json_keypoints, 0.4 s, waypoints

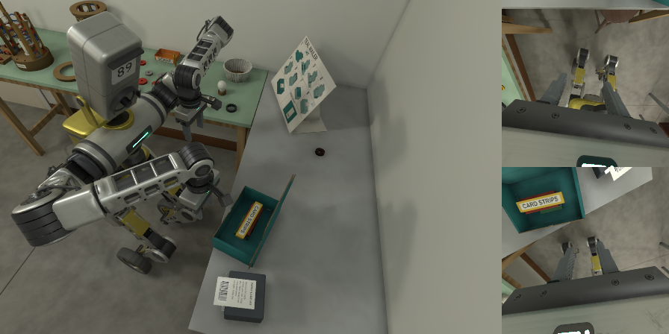R 421 -119 246, 0 0 -100, 0 -100 0, 39. L 239 122 247, 0 0 -100, 0 -100 0, 63. Base. Camera 654 -413 907, -21 58 -79, 90 43 7
{"right": {"points": [421.0, -119.0, 365.5, 421.3, -89.5, 245.5, 421.2, -148.7, 245.6]}, "left": {"points": [239.4, 121.5, 367.0, 239.5, 80.1, 247.0, 239.2, 163.0, 247.0]}, "base": [0.0, 0.0, 0.000]}

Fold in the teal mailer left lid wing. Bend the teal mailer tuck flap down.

{"right": {"points": [420.0, -120.3, 366.0, 420.4, -90.7, 246.0, 420.3, -149.9, 246.0]}, "left": {"points": [240.0, 120.4, 367.0, 240.2, 79.1, 247.0, 239.9, 162.0, 247.1]}, "base": [1.3, 0.0, 0.021]}
